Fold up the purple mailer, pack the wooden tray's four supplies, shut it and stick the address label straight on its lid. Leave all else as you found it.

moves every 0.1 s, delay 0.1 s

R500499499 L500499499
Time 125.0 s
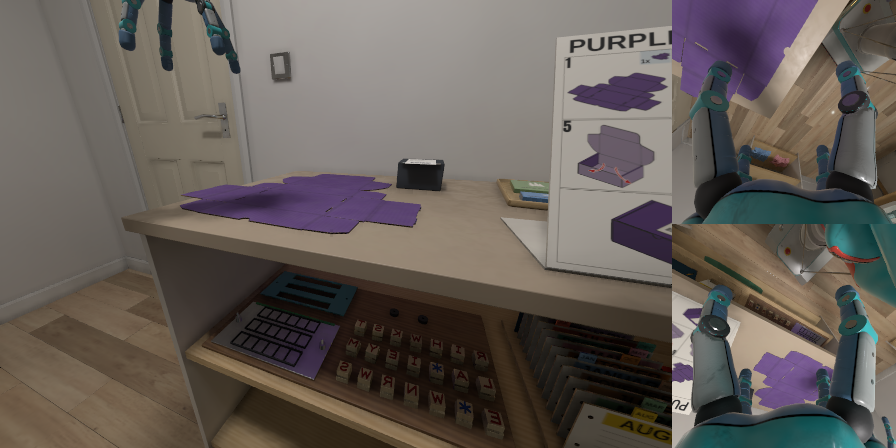C521 R525463273500600501418500557126t500427623i572500623m500572623r428500623e586424237 L449473352499600501582501443126t500573623i573500623m500427623r427500623e392438310 E535520

R499497499 L500497499
R499493499e501502505 L499492499e499499502
R499487499e501501508 L499486499e499495503
R500482499e501496508 L499482499e499489503
R500477499e500491506 L499477499e500485502
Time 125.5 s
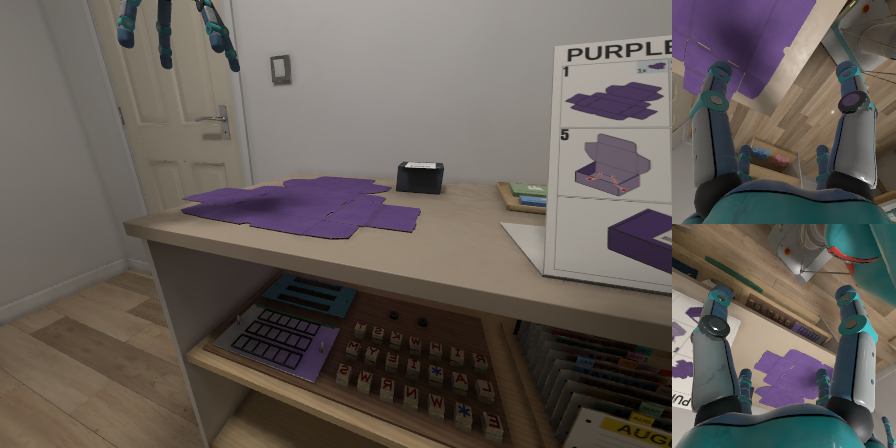C521 R525462273500600501417500557126t500427623i572500623m500572623r428500623e587428239 L449473352499600501582501443126t500573623i573500623m500427623r427500623e392440311 E535520

R499473499e498487505 L499472499e500483502
R499473499e498485503 L499473499e501481502
R500476499e499485502 L500477500e500481501
R500479499e499486502 L500478500e500482501
R500478500e499485502 L500477499e500482501
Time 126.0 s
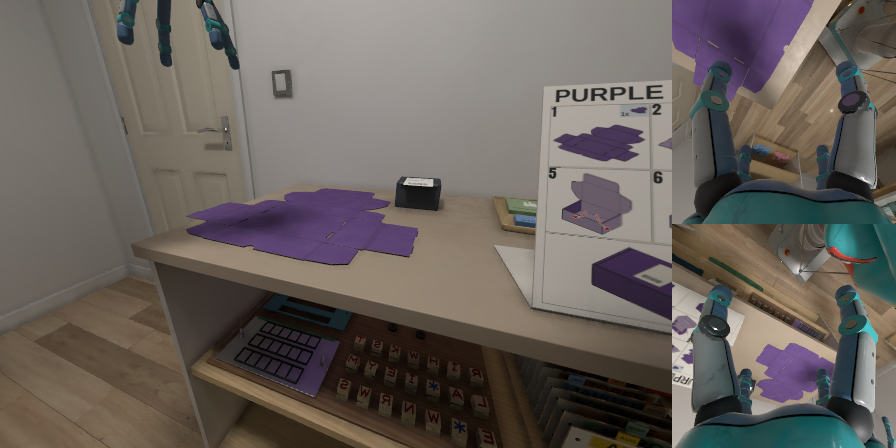C521 R525461273500600501418499557126t500427623i572500623m500572623r428500623e586432240 L449472352499600501582501443126t500573623i573500623m500427623r427500623e392443312 E535520

R499478500e499484502 L499478499e500482501
R499477499e499483501 L499477499e500481501
R500479499e499484501 L500479500e500481500
R500480500e499485502 L500480500501500500500e500482501
R500480500e499484502 L500479499e500482501
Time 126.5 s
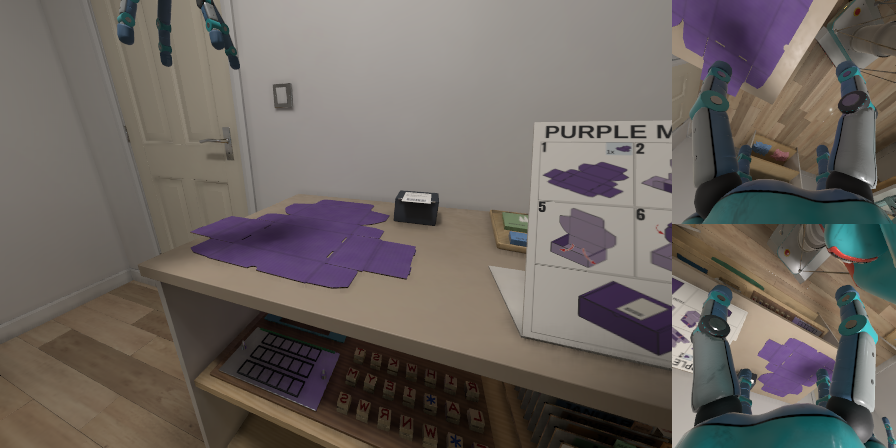C521 R525461273500600501418500557126t500427623i572500623m500572623r428500623e586435241 L449472352500600501582501443126t500573623i573500623m500427623r427500623e392444313 E535520

R499479499e499483501 L500478499e500482501
R499479499e499484502 L500479499e501483502
R500478499e499484502 L499479499e500483502
R500478500e500484502 L499478500e500482502
R499478499e499484502 L500477500e501482502
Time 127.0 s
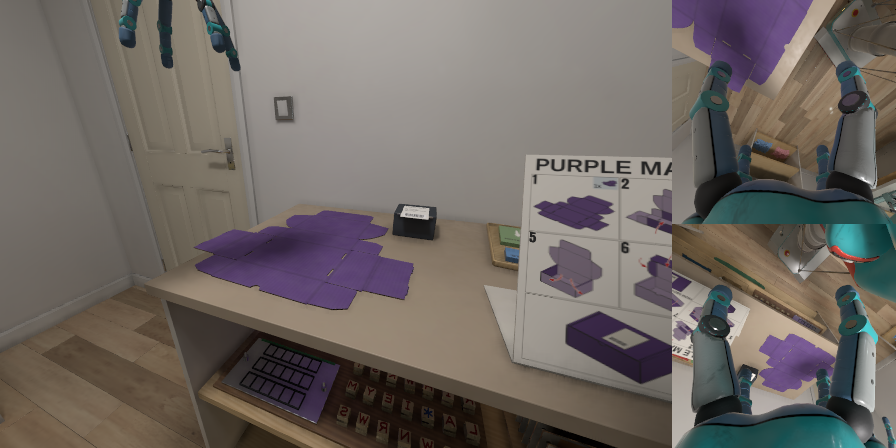C521 R525462273500600501418500557126t500427623i572500623m500572623r428500623e585438242 L449473352499600501582501443126t500573623i573500623m500427623r427500623e392446313 E535520

R499478499e499485502 L500478499e501484503
R500481500e500487503 L500481499e500485503
R500485500e501488504 L499485500e499485502
R500491499e501495503 L500490500e500492502
Re500501502 Le501500503
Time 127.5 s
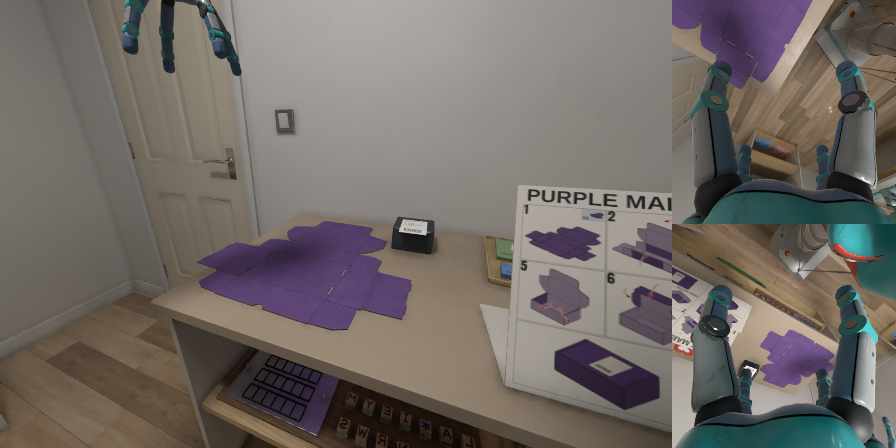C521 R525464274500600501417500557126t500427623i572500623m500572623r428500623e585441244 L449475352500600501582501443126t500573623i573500623m500427623r427500623e393449315 E535520

hold
L499498499
hold
hold
hold
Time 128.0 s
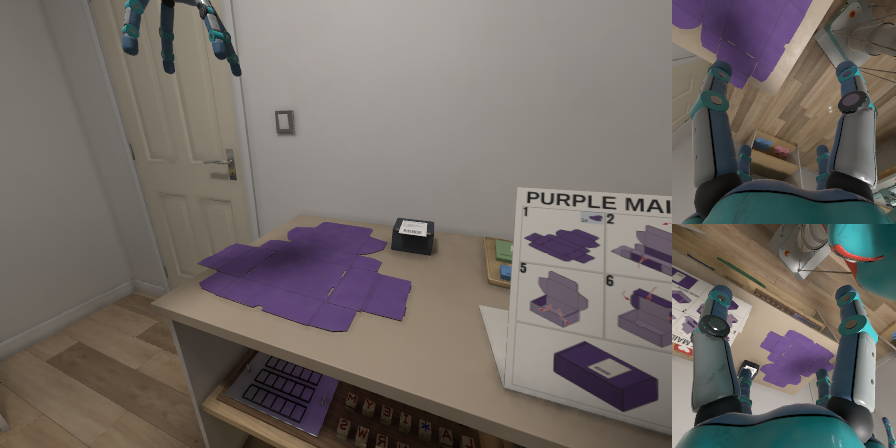C521 R526464274500600501417500556126t500427623i572500623m500572623r428500623e585441244 L449475352500600501582501443126t500573623i573500623m500427623r427500623e393449315 E535520

R499498501501501500500
R499499503503502500500
R498500504505504499500
R497500507507506499500
R497500510510508499500
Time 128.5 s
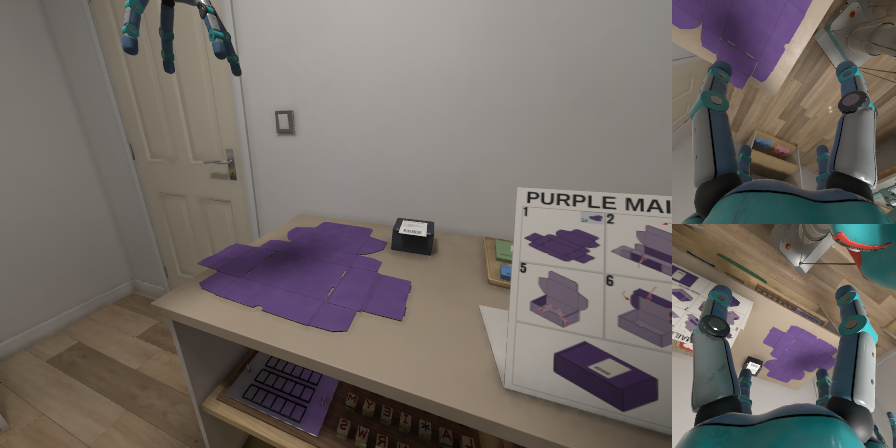C521 R525464275501600506420497560126t500427623i572500623m500572623r428500623e585441244 L449475352500600501582501443126t500573623i573500623m500427623r427500623e392449315 E535520

R496501513512509499500
R496500515515510500500
R495498517517511500500
R494497520519512501500
R493495522522511503500e500491495
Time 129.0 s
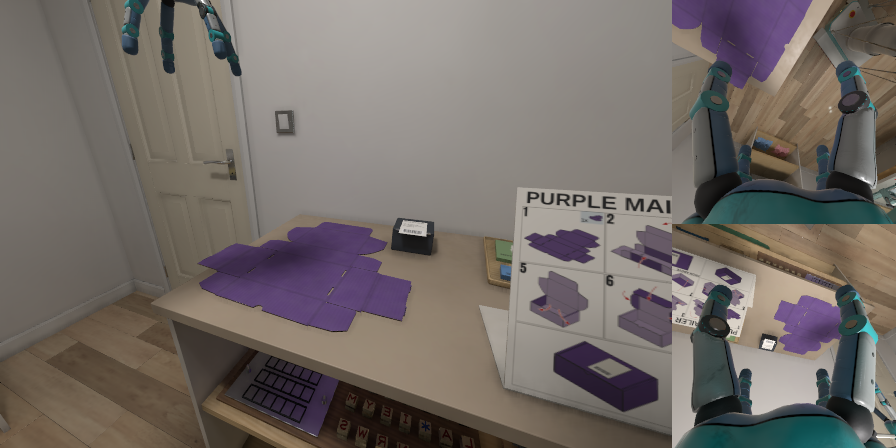C521 R523465284504595531432480571126t500427623i572500623m500572623r428500623e585439243 L449475352500600501582501443126t500573623i573500623m500427623r427500623e392449315 E535520

R492491522524510504500e501490494
R490488522526509506500e501492495
R487485523527507509500e501493495
R484482523527503512500e503495495
R481480523527500516500e507501497
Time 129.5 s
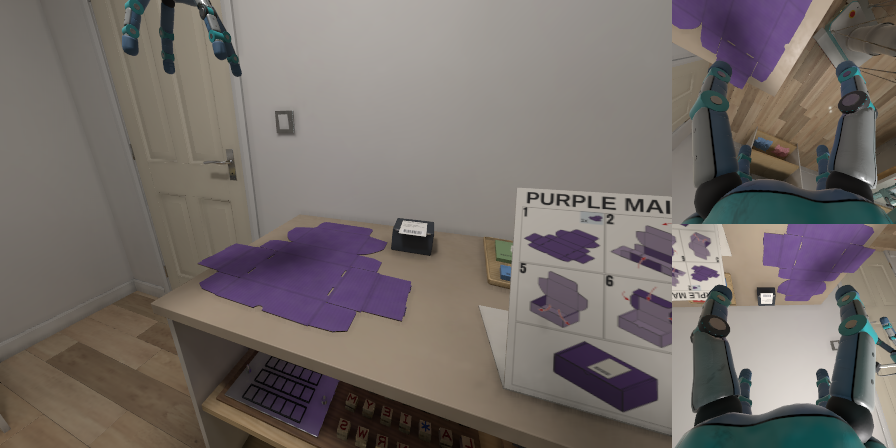C521 R517458299500568573450437559126t500427623i572500623m500572623r428500623e585434240 L449475352500600501582501443126t500573623i573500623m500427623r427500623e393449315 E535520

R479479521525496521500e510507499
R478478520522491525500e515514500
R480478518519488527500e519521501
R483478513517485527500e520526502
R485479507516483527500e520528501
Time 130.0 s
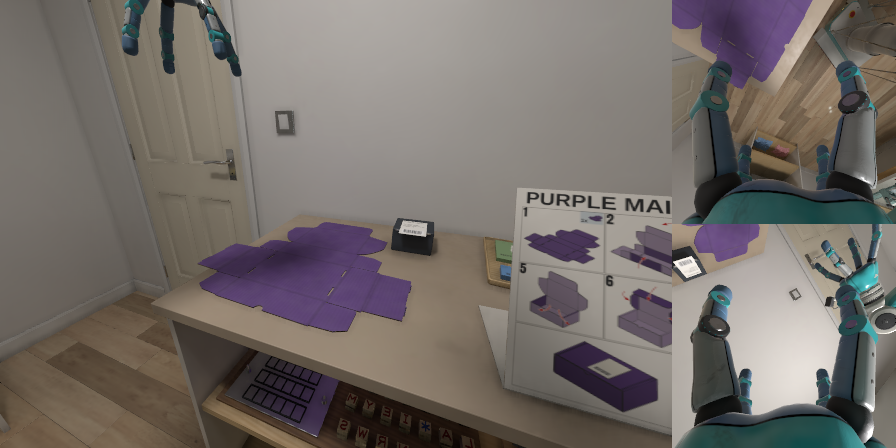C521 R506447309468533589478406526126t500427623i572500623m500572623r428500623e590439240 L449475352500600501582501443126t500573623i573500623m500427623r427500623e393449315 E535520

R487480500514481525500e519532501
R489482494513479522500e519534500
R492485487512477519500e518532498
R495490480512476515500e518533496
R499496474513476510500e517533494
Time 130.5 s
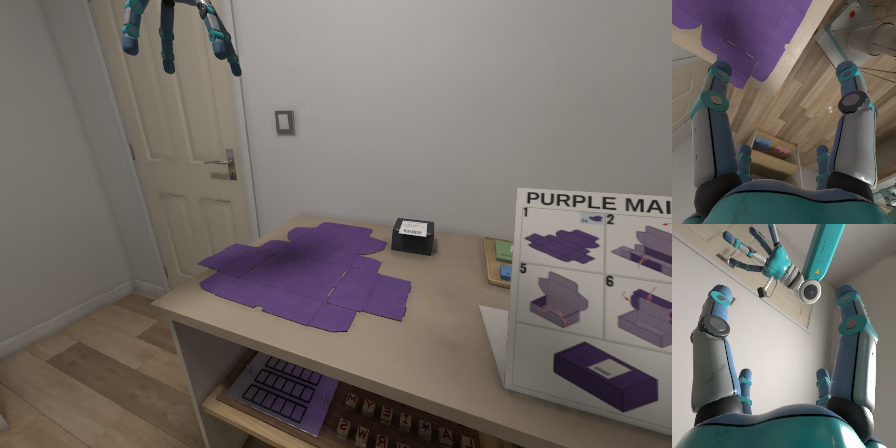C521 R499437305428489568516401501126t500427623i572500623m500572623r428500623e602458240 L449475352500600501582501443126t500573623i573500623m500427623r427500623e392449315 E535520

R503502471515477504500e518532491
R507508469517479498500e518529488
R511518468519481491500
R513529469519483485500e517525484 Le500500500
R516539472518485481500e517523482
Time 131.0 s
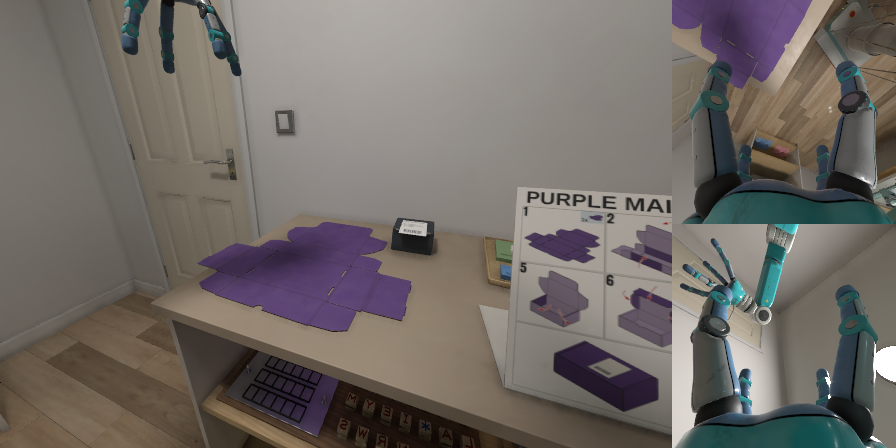C521 R502443290409480535514403480126t500427623i572500623m500572623r428500623e610470235 L449475352500600501582501443126t500573623i573500623m500427623r427500623e393449315 E535520

R519549476516487477500e516521481
R522557481513489474500e513521482
R527563484510491471500e512518482
R532569487507493470500e512519480
R537570490504495469500e510517481
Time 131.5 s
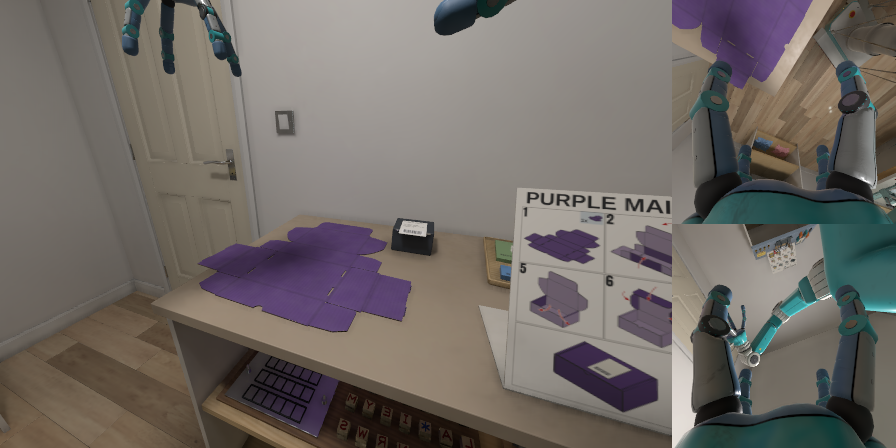C521 R517478278404523513474414456126t500427623i572500623m500572623r428500623e619484222 L449475352500600501582501443126t500573623i573500623m500427623r427500623e393449315 E535520

R542568492502497468500e509515481
R547567493500499468500e508513482
R551562493498501468500e508513481
R554557492496503469500e506511483
R554550491495504471500e506509483
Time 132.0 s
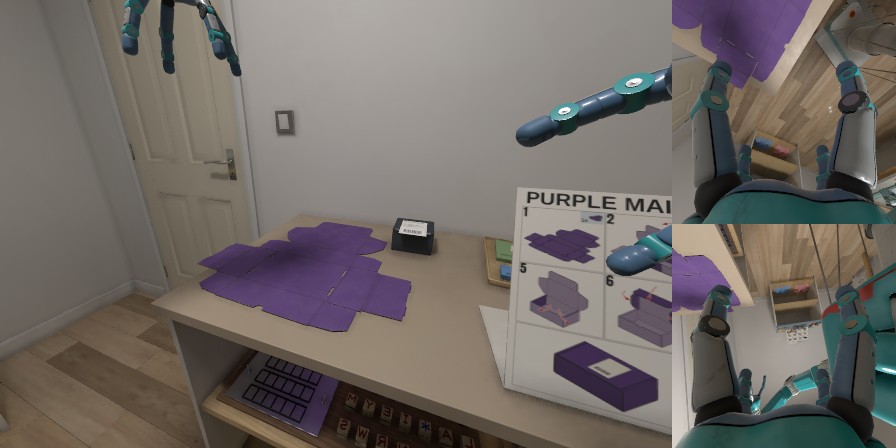C521 R541511275427568512435438455126t500427623i572500623m500572623r428500623e623491214 L449475352500600501582501443126t500573623i573500623m500427623r427500623e392449315 E535520

R554544490494505473500e505509484
R553537488494506474500e504509485
R551531487494506476500e503507486
R546525487494506478500e502506489
R542520487494506481500e502505490
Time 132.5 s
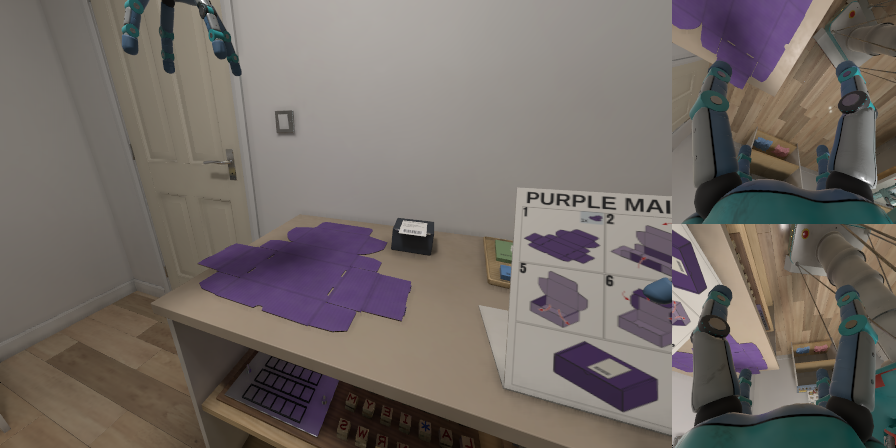C521 R571533270467594509410472468126t500427623i572500623m500572623r428500623e626496205 L449475352500600501582501443126t500573623i573500623m500427623r427500623e392449315 E535520

R537515487494506483500e502505491
R532511488495505486500e501504492
R526508489496504488500e501504493
R521505490497504490500e501503494
R514503493497503493500e500503497
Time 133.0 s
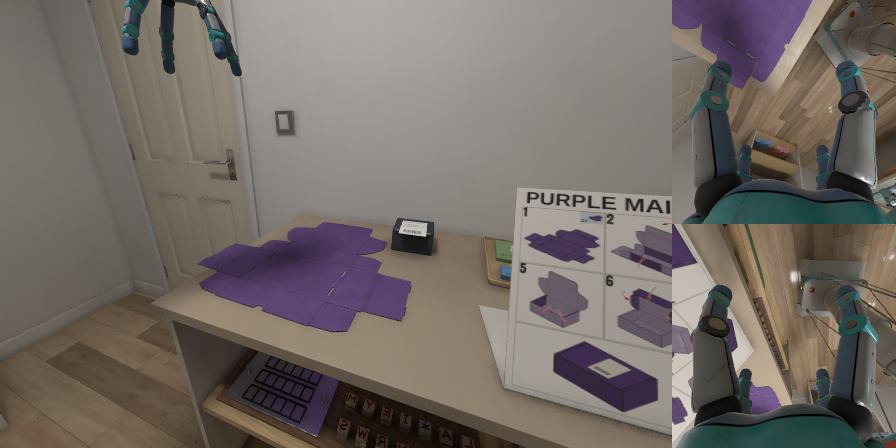C521 R589540264495600502402495479126t500427623i572500623m500572623r428500623e627498200 L449475352500600501582501443126t500573623i573500623m500427623r427500623e393449315 E535520

R508501495498502496500
R504500497
hold
R499499500
R499499500
hold
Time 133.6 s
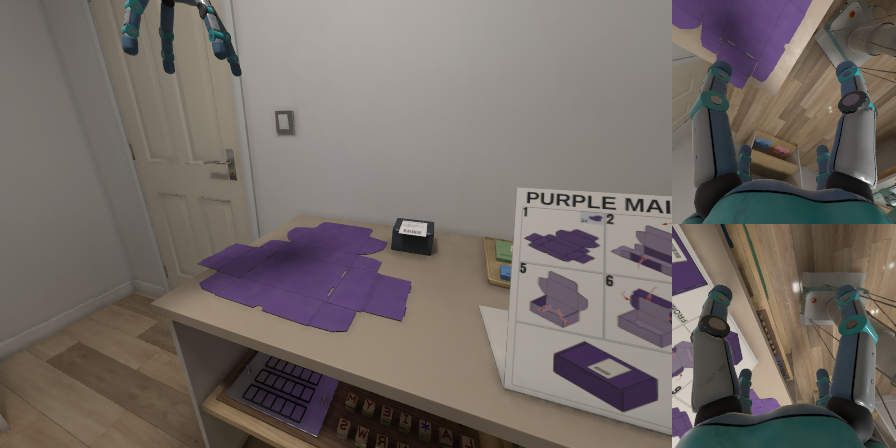C521 R593541262500600500402500482126t500427623i572500623m500572623r428500623e627499199 L449475352500600501582501443126t500573623i573500623m500427623r427500623e392449315 E535520

hold
hold
R499497499
hold
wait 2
R500499499t500505500i495500500m500495500r505500500 L509510494499488500500t500495500i495500500m500505500r505500500
